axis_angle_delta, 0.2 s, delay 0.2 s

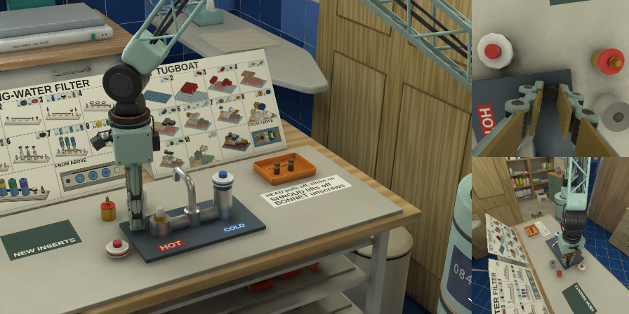R 696 -495 52, 0 0 -100, -27 -96 0, 22. Camera 1171 810 886, -44 -78 -44, -87 49 1

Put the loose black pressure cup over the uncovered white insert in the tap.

position: -0.1 0.1 6.8; rotation: -0.50 -0.86 -0.04 0.1; gripper: 0.0
